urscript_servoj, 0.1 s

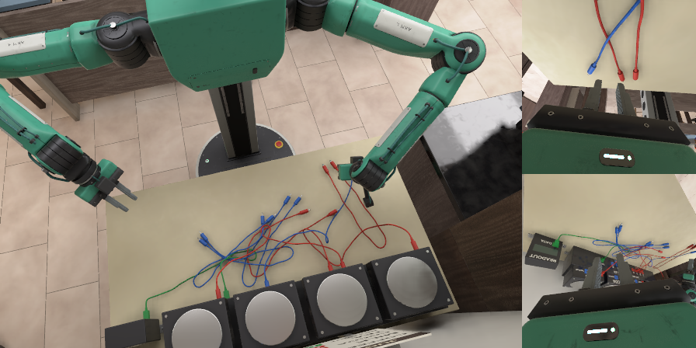R joints 76 95 -81 135 90 -55 -7, 425 -351 259, 35 36 -87, -72 69 0, 26. L joints 81 56 -111 108 96 -86 -139, 408 318 78, -49 8 -87, -17 -99 1, 26. Torso joints 756. Base. Camera 801 -32 1098, -40 5 -91, 23 97 -4
servoj([1.3217, 1.6584, -1.4215, 2.3614, 1.5748, -0.9621, -0.1177]) # right
rq_move(194) # right
servoj([1.4074, 0.9738, -1.9287, 1.8881, 1.6800, -1.5060, -2.4209]) # left
rq_move(195) # left
set_torso([0.756])
set_base([0.000, 0.000, 0.0000])

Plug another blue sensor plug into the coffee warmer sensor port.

servoj([1.4149, 1.0034, -1.9602, 1.9456, 1.5779, -1.5530, -2.5682]) # left
set_base([0.000, 0.000, -0.0001])
